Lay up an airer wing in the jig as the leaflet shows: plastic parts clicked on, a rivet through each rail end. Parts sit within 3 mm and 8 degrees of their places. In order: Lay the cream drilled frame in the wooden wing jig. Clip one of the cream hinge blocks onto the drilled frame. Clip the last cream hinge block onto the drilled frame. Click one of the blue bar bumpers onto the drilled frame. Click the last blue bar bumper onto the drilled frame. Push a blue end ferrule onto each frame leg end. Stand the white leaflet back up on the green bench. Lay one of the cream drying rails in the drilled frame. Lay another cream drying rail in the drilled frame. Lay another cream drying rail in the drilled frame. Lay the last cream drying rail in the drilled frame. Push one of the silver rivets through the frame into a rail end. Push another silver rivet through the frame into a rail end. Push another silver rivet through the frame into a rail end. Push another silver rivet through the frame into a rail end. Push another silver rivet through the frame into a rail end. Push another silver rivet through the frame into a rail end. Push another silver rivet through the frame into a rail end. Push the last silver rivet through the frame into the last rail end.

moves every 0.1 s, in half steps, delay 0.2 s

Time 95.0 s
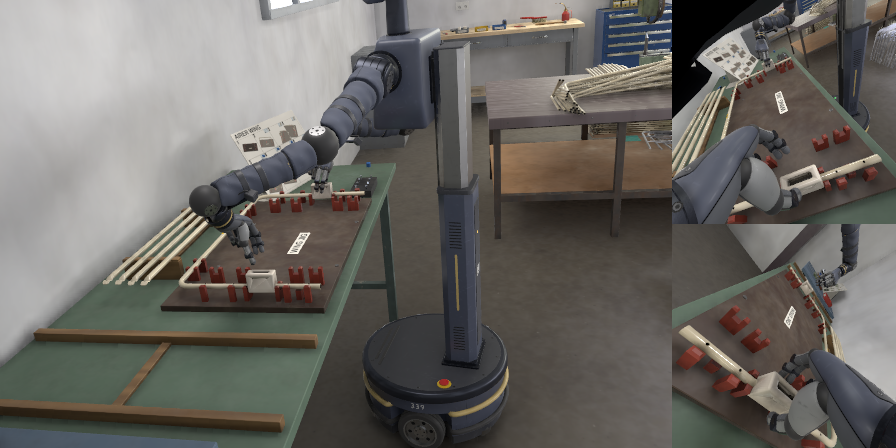C522 R469669764474596501475494403050t515514624i524579625m506579625r490541562l478540556e553634825 L429654596524597496490499401050t515486625i524421626m507421626r490460566l479461559e478592609

Rr500500502
R500498500r500500502l501500501
R500486500e500502497
R500468500
R500448500r500499501l500499501
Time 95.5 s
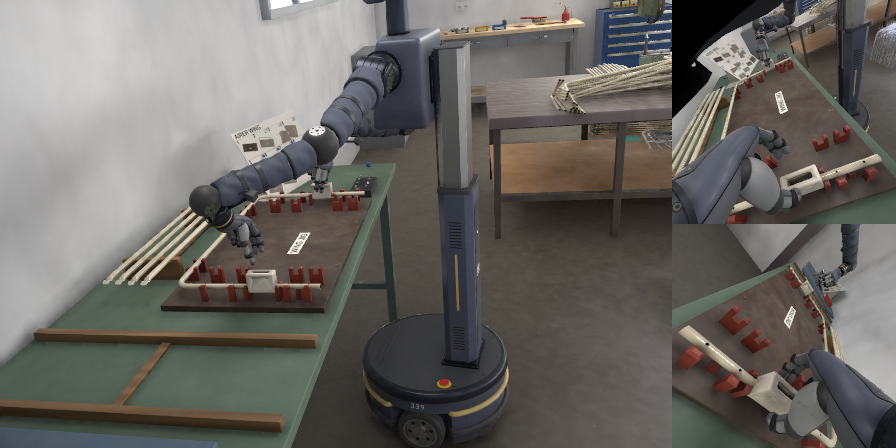C522 R469669764474597501475494403050t515514624i524579625m506579625r490541564l478540558e553634825 L429654596524597496490499401050t515486625i524421626m507421626r490460566l479461559e478592609

R502438501
R500444500
R499458502r500500501l501500500
R500478500
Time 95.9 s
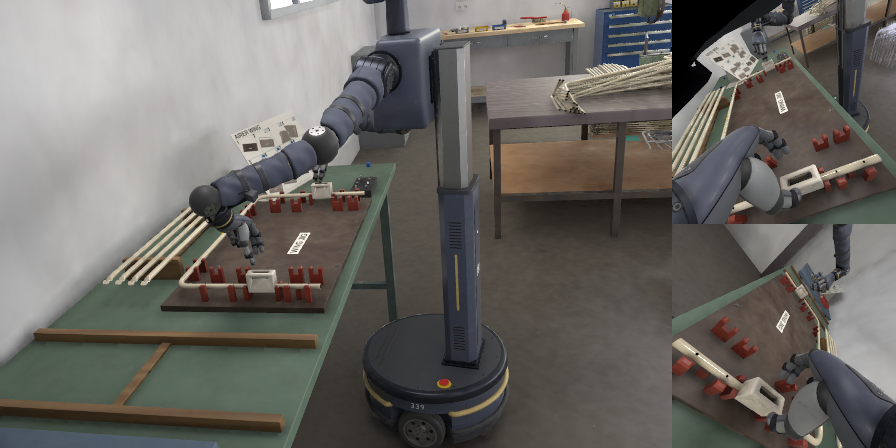C522 R469658764474596501475494403050t515514624i524579625m506579625r490540566l478539560e550633826 L429654596524597496490499401050t515486625i524421626m507421626r490460566l479461559e478592609

hold
R500500500
hold
B500500499
B503500493
B508500480
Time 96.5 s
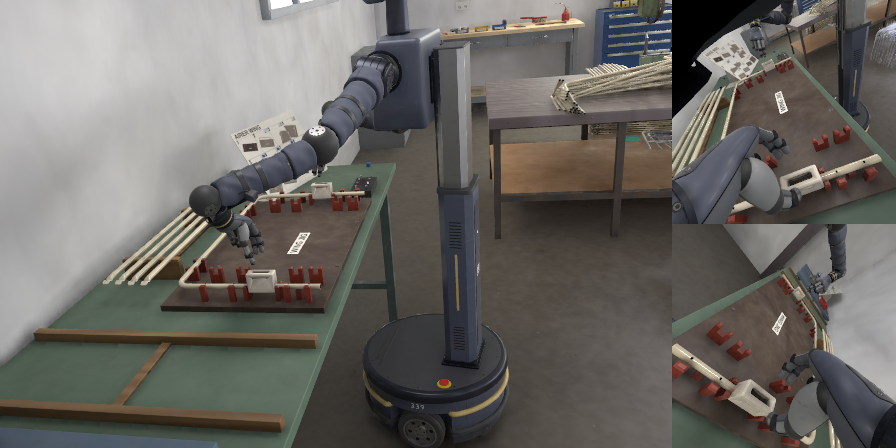C522 R469654764474597501475494403050t515514624i524579625m506579625r490540566l479539560e548632827 L429654597524597496489499401050t515486625i524421626m507421626r490460566l479461559e478592609

L498500503 B514500465
R497502505 L494500505 B519499452
B524499441
L497498505 B527498433
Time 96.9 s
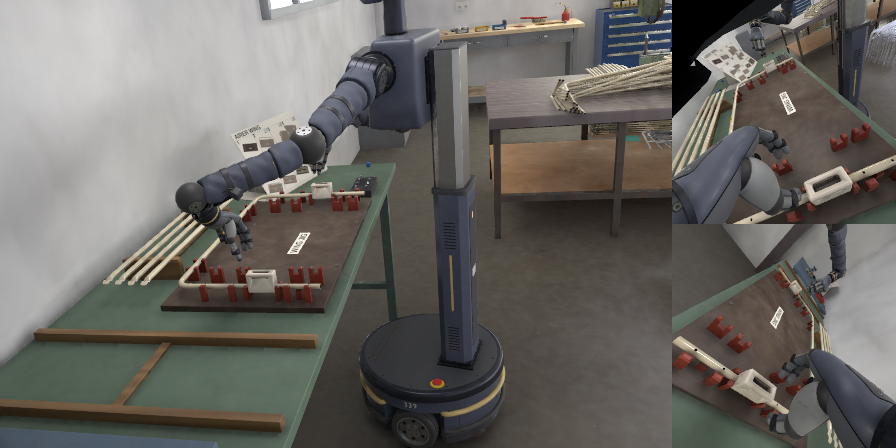C522 R468654771474596503469494405050t515514624i524579625m506579625r490540566l479539560e550632829 L417654607524597495483499402050t515486625i524421626m507421626r490460566l479461559e470592614

R501500503 L500498504 B529498428
B530498426
B529498427
R502500501 B528498429
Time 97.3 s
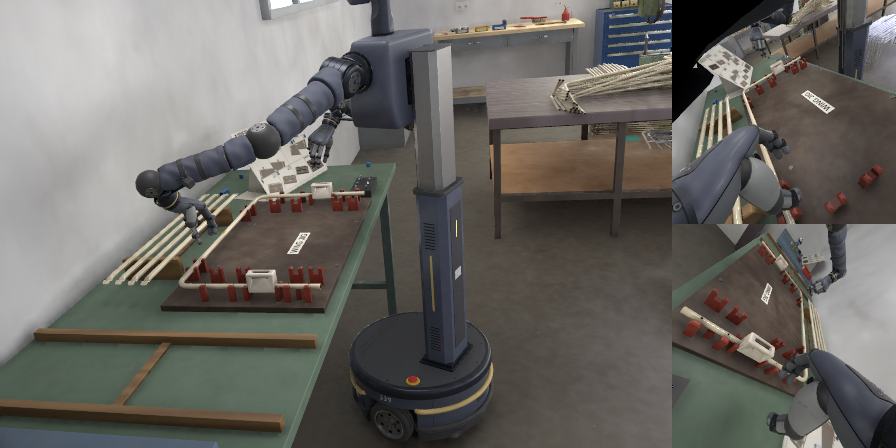C522 R469654794475597508450494414050t515514624i524579625m506579625r490540566l479539560e561632833 L386654643523597490463499407050t515486625i524421626m507421626r490460566l479461559e440592638

B526498436
B522499446
B517499458
B512499470
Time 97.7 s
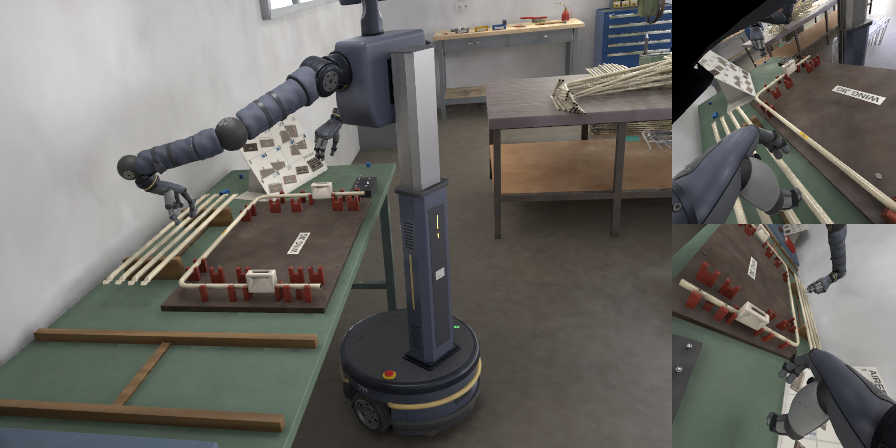C522 R475654815477597512434494425050t515514624i524579625m506579625r490540566l479539560e574632834 L363654685520597485445499417050t515486625i524421626m507421626r490460566l479461559e414592669

R500498496 L503500494 B507500484
R498498496 L503500492
hold
hold
